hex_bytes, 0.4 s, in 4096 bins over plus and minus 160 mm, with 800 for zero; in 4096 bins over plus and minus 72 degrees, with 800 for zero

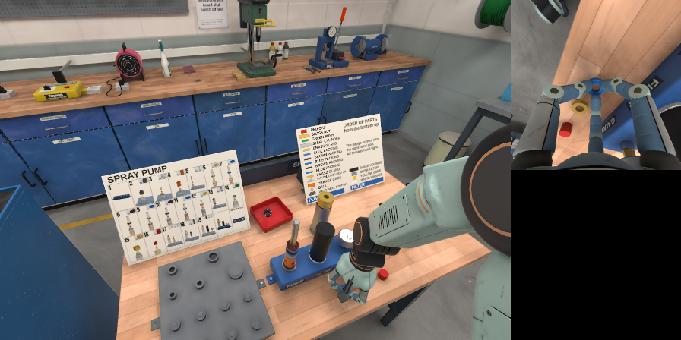R 255 662 292, 0 100 1, -34 -1 94, 18, tips 0 -15 145, 15 8 145, -16 9 145. Base. Camera 669, 0 62 78, 100 0 0

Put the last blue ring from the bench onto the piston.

8018007DB800800800FB48008257E57D17E47E08327E97E0800800800
